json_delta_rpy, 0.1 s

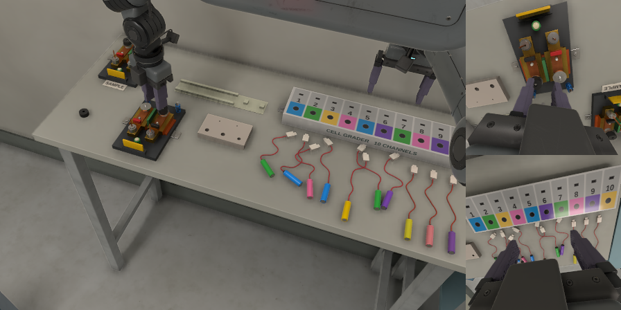R 367 -154 185, 0 0 -100, 0 -100 0, 94. L 251 386 82, 0 0 -100, 40 92 0, 34. Base. Camera -435 -39 819, 61 20 -77, 33 -94 2

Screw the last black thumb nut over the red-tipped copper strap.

{"left": {"position": {"x": -1.3, "y": 5.8, "z": 0.1}, "rotation": {"roll": 0.0, "pitch": 0.0, "yaw": 9.8}}}
